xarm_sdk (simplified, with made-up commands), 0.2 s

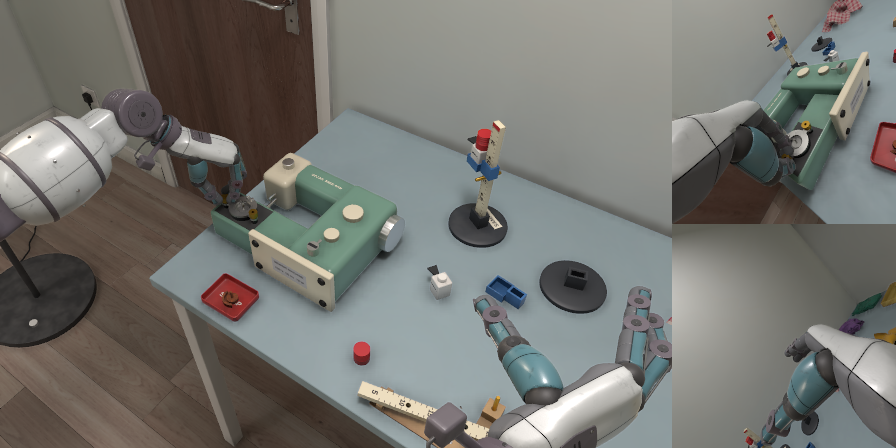R 710 -155 450, 87 47 -15, 49 -86 13, 119, tips 21 -14 152, 30 130 154, 6 130 155. L 885 528 106, 3 -2 -100, -81 58 -3, 3, tips 26 -44 153, 34 -69 155, 8 -64 152. Base. Camera 314 -179 931, 55 41 -72, 58 -82 -2
right.set_servo_cartesian([710.1, -154.7, 450.4, 139.5, -78.4, 69.6])
right.set_gripper_position(850)
right.move_thumb(21.3, -13.6, 151.9)
right.move_index(29.9, 129.6, 153.6)
right.move_middle(5.7, 130.3, 154.5)
left.set_servo_cartesian([884.7, 528.4, 105.8, -178.1, -0.1, -125.5])
left.set_gripper_position(19)
left.move_thumb(25.8, -43.7, 152.6)
left.move_index(33.8, -69.4, 154.8)
left.move_middle(7.7, -64.1, 152.0)
base.move(0.0, 0.0, 0.0)

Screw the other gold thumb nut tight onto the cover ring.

right.set_servo_cartesian([710.2, -155.0, 450.3, 139.5, -78.4, 69.6])
right.move_thumb(21.3, -13.5, 151.9)
left.set_servo_cartesian([885.9, 527.0, 107.3, -178.2, -0.1, -125.7])
left.set_gripper_position(0)
left.move_thumb(24.8, -46.1, 151.6)
left.move_index(34.0, -67.1, 153.8)
left.move_middle(7.6, -64.1, 151.5)
base.move(0.1, -0.1, 0.0)
